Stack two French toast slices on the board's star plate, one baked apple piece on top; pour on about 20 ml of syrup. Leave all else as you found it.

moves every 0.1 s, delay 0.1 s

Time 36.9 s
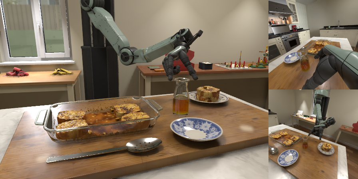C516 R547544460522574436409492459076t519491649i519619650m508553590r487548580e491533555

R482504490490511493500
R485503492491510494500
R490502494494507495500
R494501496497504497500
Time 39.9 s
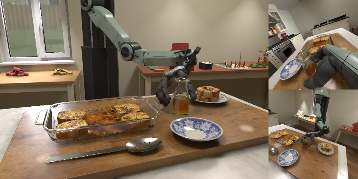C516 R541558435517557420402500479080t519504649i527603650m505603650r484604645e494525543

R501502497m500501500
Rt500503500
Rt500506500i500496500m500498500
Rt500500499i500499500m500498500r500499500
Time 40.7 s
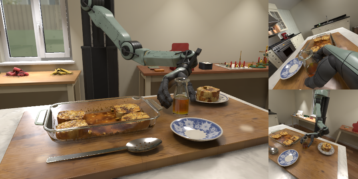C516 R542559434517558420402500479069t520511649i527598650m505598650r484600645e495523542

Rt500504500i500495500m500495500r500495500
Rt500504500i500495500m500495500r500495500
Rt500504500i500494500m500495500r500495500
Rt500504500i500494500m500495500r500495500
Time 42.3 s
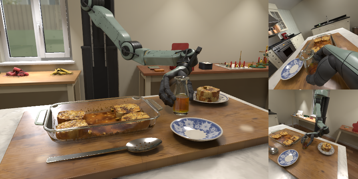C516 R542557434517558420402500479050t520520649i527587650m505590650r484585645e494524542

R499466501
R500464501
R502465501499498500500
R504467502499495500500
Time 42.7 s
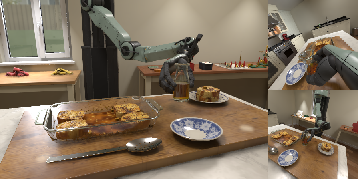C516 R542543434517558420402500479050t520520649i527587650m505590650r484585645e495523542

R506477504500492500500
R508486505500490500500
R506493504499492500500
R504497503499495500500
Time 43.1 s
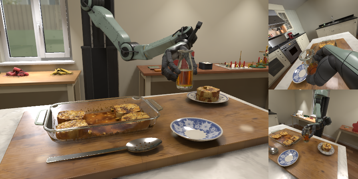C516 R545533435526558423405500468050t520520649i527587650m505590650r484585645e493526543

hold
R500498501
hold
hold
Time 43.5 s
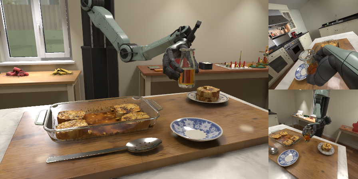C516 R546532436529557424407500464050t520520649i527587650m505590650r484585645e492527544

R502500501498497501500
R505500502496493502500
R508500505495489504500
R511499507494487506500
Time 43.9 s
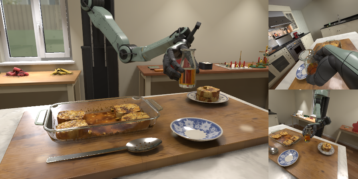C516 R547533436532556423409497459050t520520649i527587650m505590650r484585645e491529546

R513500508495486507500
R514500508496485508500
R513500508496484508500
R513501508496484508500
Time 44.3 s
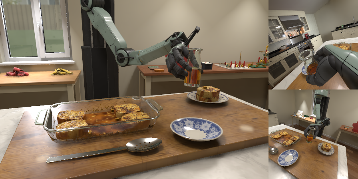C516 R554533440542554428420484442050t520520649i527587650m505590650r484585645e486535550

R513499508495485508500
R514499508495484508500
R514500508496484509500
R514500507496485509500
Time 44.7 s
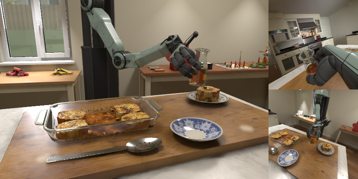C516 R560533443552556435440470426050t520520649i527587650m505590650r484584645e481539554

R514499507496485508500
R515499508496484508500
R515499508496484508500
R514499507496485508500
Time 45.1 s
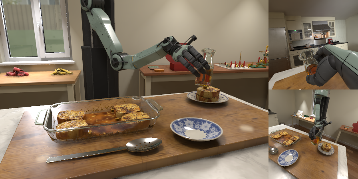C516 R567534447558560445463459417050t520520649i527587650m505589650r484584645e478541555

R514500507497485509500
R514500507497484509500
R515499507496484508500
R515499508496484508500
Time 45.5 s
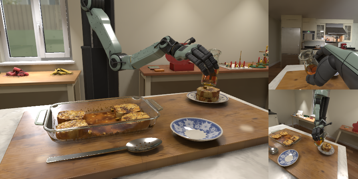C516 R574535450561566456490451413050t520519649i527587650m505589650r484584645e477541554

R515499508496485508500
R515499507496485509500
R515499507497484509500
R515499507496485509500
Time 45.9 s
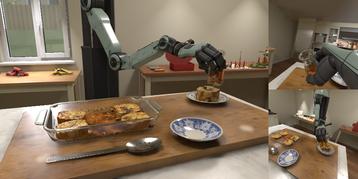C516 R581535454560572465517446418050t520519649i527587650m505589650r484584645e477540551

R513502506493487509500
R510506505490489509500
R505509503487493508500
R502512500485497507500
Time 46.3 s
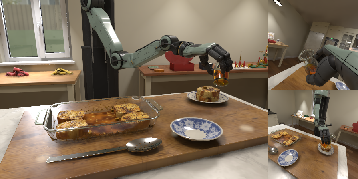C516 R587537457556577469541442430050t520519649i527587650m505589650r484584645e479538549

R500513499485499506500
R499513500485500505500
R500512501486500505500
R500511502488500505500
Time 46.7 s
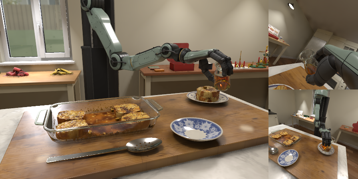C516 R587543456550573453548431446050t520519649i527587650m505589650r484584645e478540552

R500506501491500503500
R499503501493500502500
R499500501493500502500
R500499502494500502500
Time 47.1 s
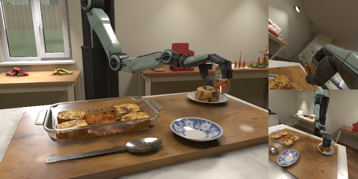C516 R587546456546567442552427456050t520519649i527587650m505589650r484584645e477541554

R500498502496500502500
R500497501497500502500
R500497500498500501500t499524496i499487498
R500498500498500500500
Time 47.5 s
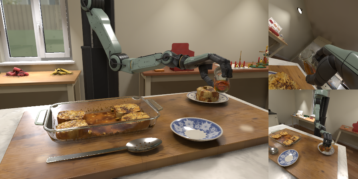C516 R587546456544564437555426462050t520519649i527587650m505589650r484584645e477542554

R499498501498500500500
hold
R500498501499500501500
hold
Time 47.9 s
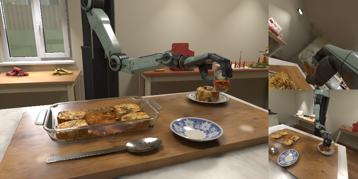C516 R587545456544563436555425464050t520519649i527586650m505589650r484584645e476542555

hold
hold
R499498501499500500500
R499497501
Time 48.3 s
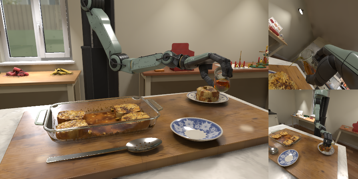C516 R587545456543563435556425464050t520519649i527586650m505589650r484584645e477542555

R500497501498500500500
hold
R499498501498500501500
hold
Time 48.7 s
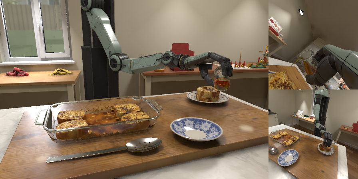C516 R587545456543562434556424466050t520519649i527586650m505589650r484584645e477542555

hold
R500498500
hold
hold
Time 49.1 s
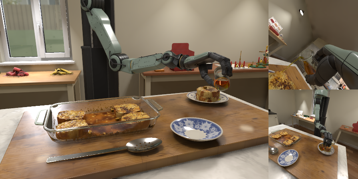C516 R587545456543561433556424467050t520519649i527586650m505589650r484584645e476542555

hold
hold
hold
hold
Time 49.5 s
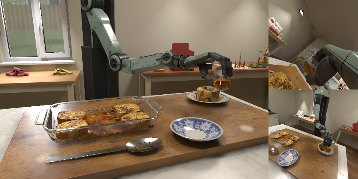C516 R587544456543561433556424467050t520519649i527586650m505589650r484584645e477542555

hold
hold
hold
hold
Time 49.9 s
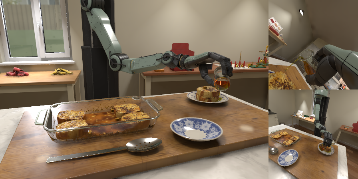C516 R587545456543561433556424467050t520519649i527586650m505589650r484584645e477542555

hold
hold
R499499501499500500500
hold
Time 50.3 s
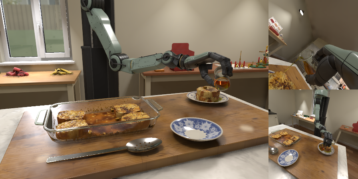C516 R587545456543561433556424467050t520519649i527586650m505589650r484584645e477542555

R500498501
Rt499525495
R500498500499500501500
hold
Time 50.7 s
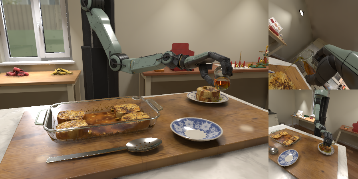C516 R587544456543561433556424467050t520519649i527586650m505589650r484584645e476542555

hold
R499499501
hold
hold
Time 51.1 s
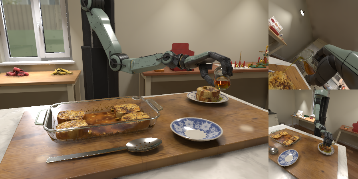C516 R587544456542560432557424468050t519519649i527586650m505589650r484584645e477542555

hold
hold
hold
R499498501499500500500
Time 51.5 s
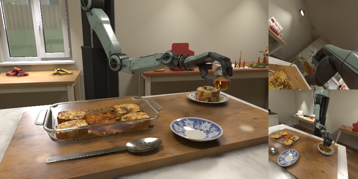C516 R587544456542560432557424468050t519519649i527586650m505589650r484584645e476542555

R497498501
R495498501
R493498501
R494500501
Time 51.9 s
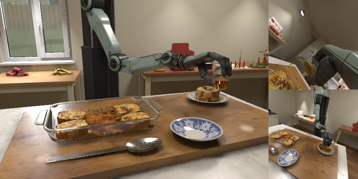C516 R586544456542560432557424468050t519519649i527586650m505589650r484584645e476543556

R496502500503500499500
R498503499506500498500
R499504499509500497500
R499501499512500496500
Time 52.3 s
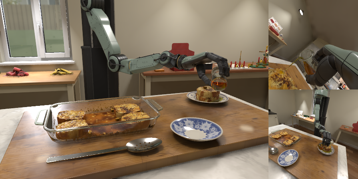C516 R585545456543562435556425465050t519519649i527586650m505589650r484584645e475543556

R498498499512501495500
R499497499508500497500
hold
R500498500500500500500
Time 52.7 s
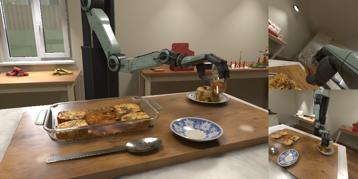C516 R585546456547569445551428453050t519519649i527586650m505589650r484584645e475542554

hold
hold
hold
R499499501
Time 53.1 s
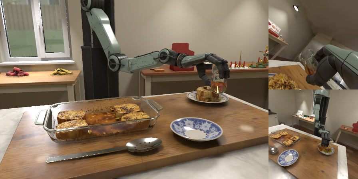C516 R585546456547569445551428453050t519519649i527586650m505589650r484584645e475542554

R499498501
R500495501503500499500
R500491501508500497500
R499487500512500495500
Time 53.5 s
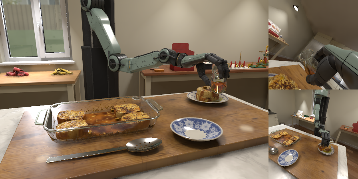C516 R585545456547570447551429451050t519519649i527586650m505589650r484584645e475542554

R499484501515500494500
R499483501517501494500
R498483500517502493500
R494486499515505491500
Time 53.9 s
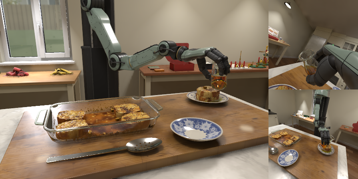C516 R585540457553576463545437436050t519519649i527586650m505589650r484584645e477540550

R490490497512509490500
R487494495508512491500
R485496494505514491500
R484498493504516491500
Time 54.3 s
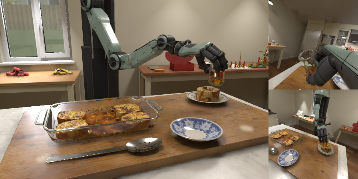C516 R581535456560574470527446421050t519519649i527586650m505589650r484584645e476540550

R485498493503516491500
R485499493503516491500
R484499493503517492500
R484498493503517492500
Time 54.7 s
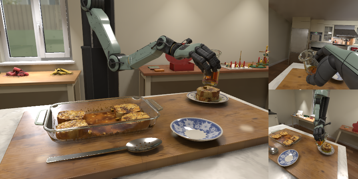C516 R575535452562567460500449414050t518519649i527586650m505589650r484584645e475542554

R485498493503516491500t502525495
R485499493504516491500
R485499493504516491500
R486498493504516492500
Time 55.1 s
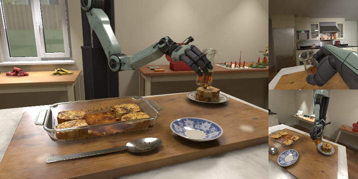C516 R568534448560562449471457415050t518519649i526586650m505589650r484584645e476542555

R486498493504516492500
R485498493504517492500t503526495i500485497m500491498
R485499493504517492500
R486498493503516491500
